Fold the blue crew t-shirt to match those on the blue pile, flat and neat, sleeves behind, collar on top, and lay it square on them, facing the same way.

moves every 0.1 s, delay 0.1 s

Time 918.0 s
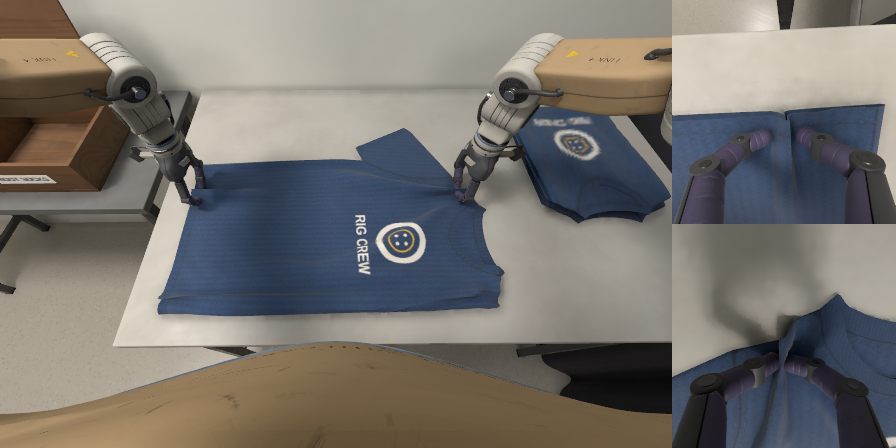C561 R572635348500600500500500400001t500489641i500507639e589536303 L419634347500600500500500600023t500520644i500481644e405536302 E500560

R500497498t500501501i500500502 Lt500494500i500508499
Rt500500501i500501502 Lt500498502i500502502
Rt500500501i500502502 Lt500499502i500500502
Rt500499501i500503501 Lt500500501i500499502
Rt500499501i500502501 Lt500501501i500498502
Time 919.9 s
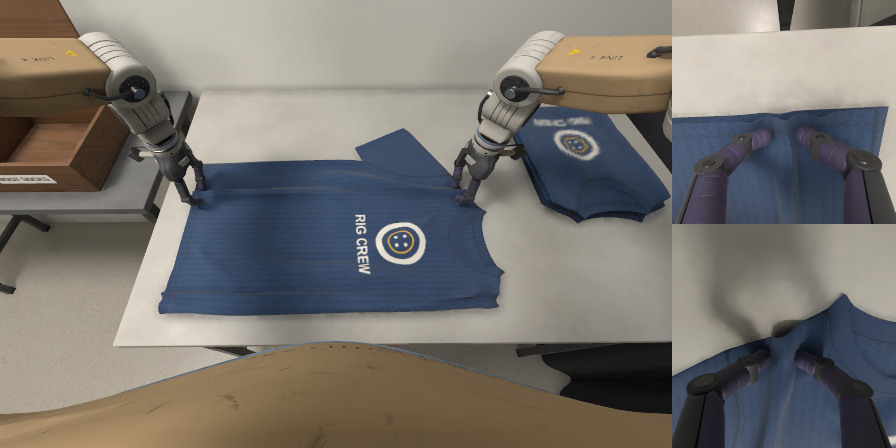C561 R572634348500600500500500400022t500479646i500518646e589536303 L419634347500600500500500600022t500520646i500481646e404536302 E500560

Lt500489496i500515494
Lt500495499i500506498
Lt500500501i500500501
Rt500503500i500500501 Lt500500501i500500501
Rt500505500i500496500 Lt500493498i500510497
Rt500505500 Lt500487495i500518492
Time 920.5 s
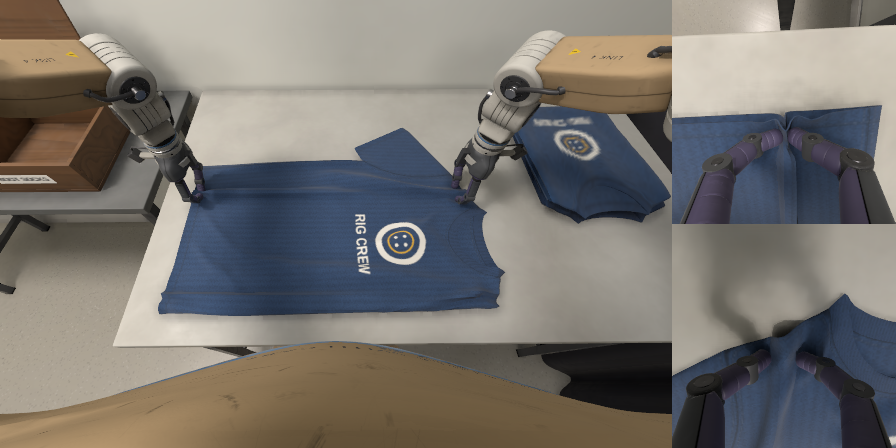C561 R572634348500600500500500400023t500480646i500519646e589536303 L419634347500600500500500600003t500511644i500492643e404536302 E500560

Rt500504499i500494499 Lt500489496i500515493
Rt500515493i500478490 Lt500492497i500511495
Rt500524487i500466480 Lt500495499i500507498
Rt500519491i500473485 Lt500497499i500504499
Rt500513494i500481490 Lt500499500i500502500
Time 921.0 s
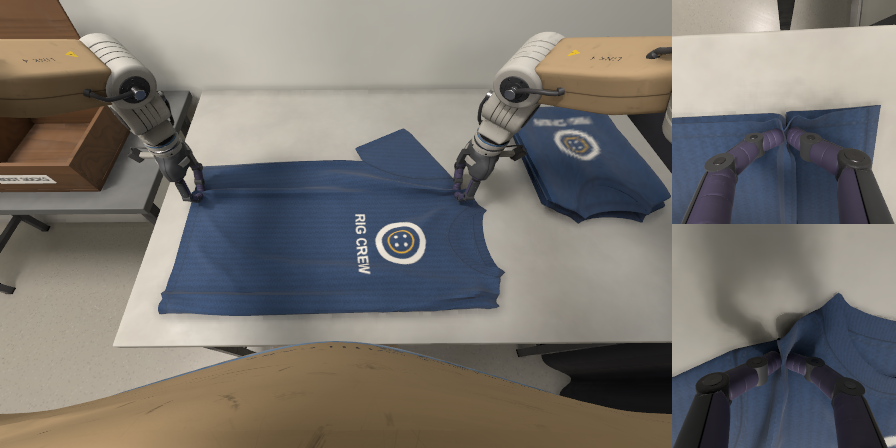C561 R572634348500600500500500400000t500490643i500508643e589536303 L419634347500600500500500600001t500510644i500493644e404536301 E500560

Rt500510496i500485493 Li500500501
Rt500515493i500477488 Lt500495498i500507497
Rt500524486i500466477 Lt500485493i500521488
Rt500525485i500465476 Lt500476486i500534477
Lt500474484i500536474
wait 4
R500499498
hold
hold
R500497497 L500498497
R500494497 L500495496
R501491496 L500492496
R501490496 L500490496
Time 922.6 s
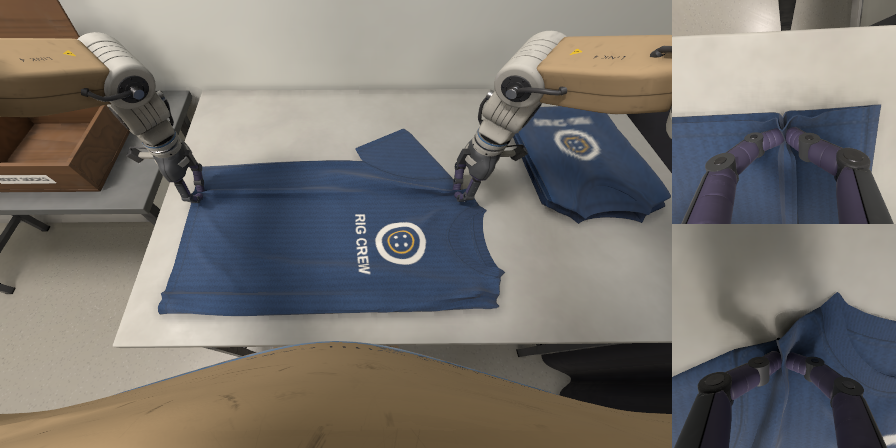C561 R572634347500600500500500400000t500491644i500508644e590535303 L419633347500600500500500600000t500509644i500493644e404535301 E500560

R501490496 L500490496
R501489495 L499489495
R500486491e504488499 L499486491
R500483488 L500483487e492486496
R501481484 L500481485
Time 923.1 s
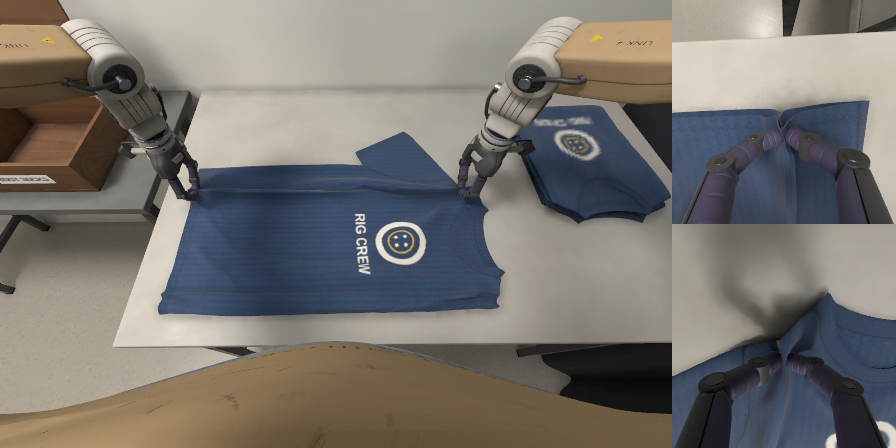C561 R572628345500600500500500400000t500491644i500508644e593531301 L419628344500600500500500600000t500509644i500493644e400532300 E500560

R501481483 L500480484
R501480483 L500480483
R500480484 L500480483
R501481484 L500481484
R501482485 L500482485
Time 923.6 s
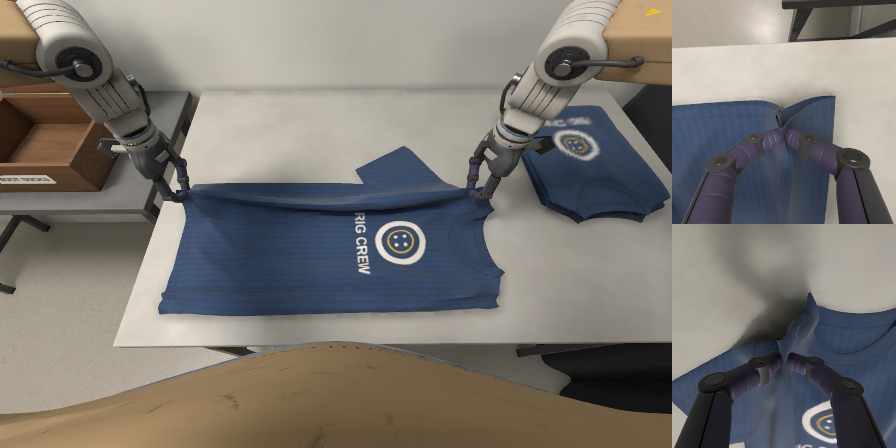C561 R572619337500600500500500400000t500491644i500508644e601523298 L419619337500600501500499600000t500509644i500493644e393524295 E500560

R500483486 L500483486
R500484487 L500484487
R501486488 L500486488
R501488489 L500488490
R500492493 L500492494
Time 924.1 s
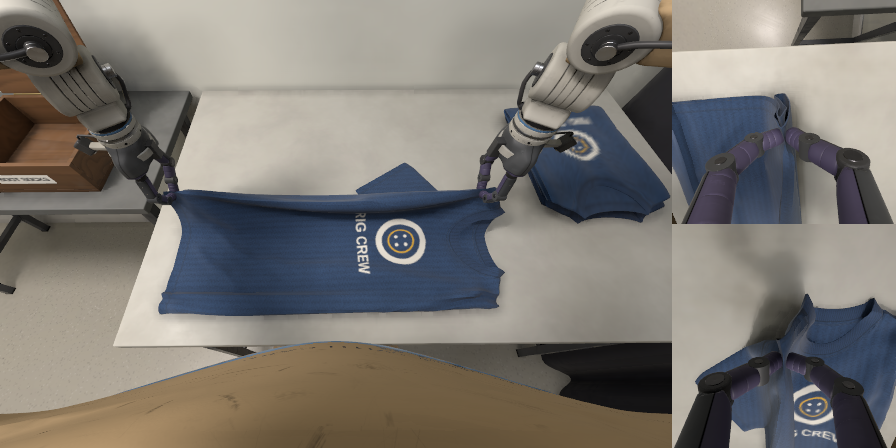C561 R573611331500600500500500400000t500491644i500508644e606519294 L419611330500600500500500600000t500509644i500493644e388519291 E500560

L500496497
hold
hold
hold
hold
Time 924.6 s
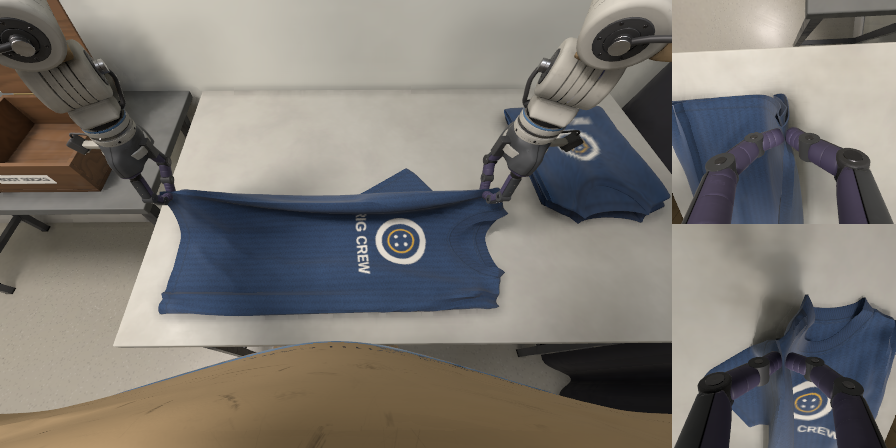C561 R573609329500600500500500400000t500491644i500508644e607518294 L419609329500600500500500600000t500509644i500493644e387518291 E500560

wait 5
R501498498 L500498498
R500492496 L500492496
R500486494 L500486494
R500483493 L500482492
R500481492e500486495 L500481491e500485495
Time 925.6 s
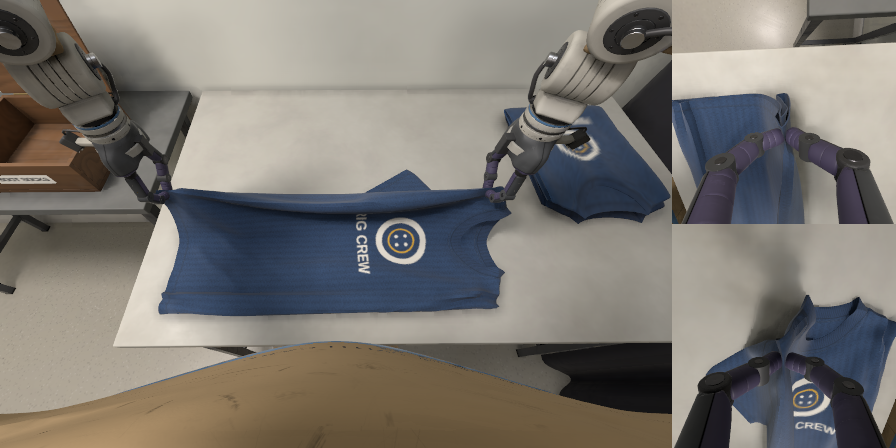C561 R573606328500600500500500400000t500491644i500508644e608516293 L419606328500600500500500600000t500509644i500493644e386517290 E500560

R500479491e499481494 L500479491e502481494
R501477490e500483493 L500477491e501482494
R501475489e501485493 L500476490e501482493
R500475488e500483492 L500476489e501481492
R500476486e500481490 L500475485e499483490
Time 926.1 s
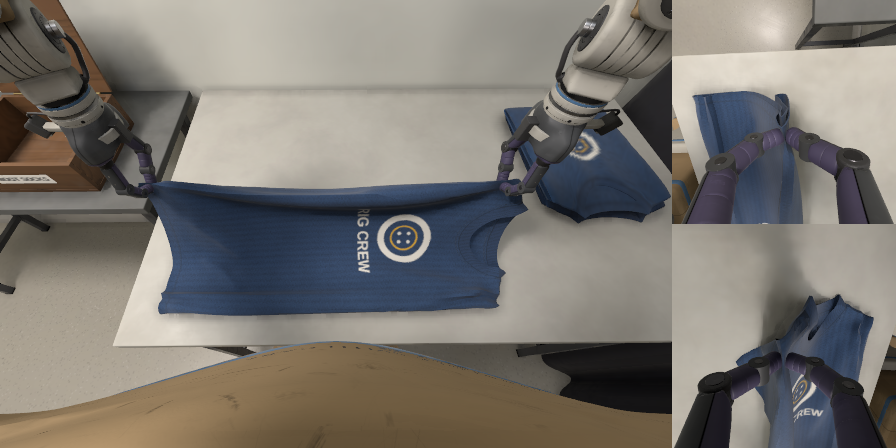C561 R573594324500600500500500400000t500491644i500508644e610507288 L419594323500600500500500600000t500509644i500493644e385508285 E500560

R501477482e503483488 L500476481e496486488
R501478478e504484486 L500478478e497484486
R500478476e503482484 L500478477e497483484
R500478475e504483484 L501478475
R500480474 L501479474e495487484
